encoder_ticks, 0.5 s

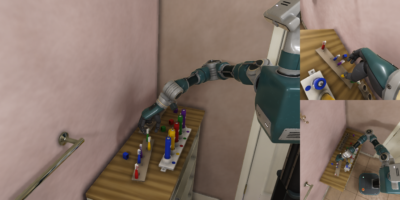R joints 49 65 -62 118 46 -61 46, 510 -208 1020, -1 0 -100, 98 17 -1, 37, tips 15 21 125, 24 73 125, 6 72 125, -10 40 65, -21 39 59. Torso joints 828. Base. Camera 490 792 1703, 2 -89 -46, -100 -3 1
2601,2791,1346,3395,2568,1349,2570,37,15,21,125,24,73,125,6,72,125,-10,40,65,-21,39,59,828,0,0,2048

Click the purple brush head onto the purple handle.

2582,2692,1326,3254,2517,1404,2538,37,15,21,125,24,73,126,6,72,125,-10,40,66,-21,39,59,828,0,0,2048
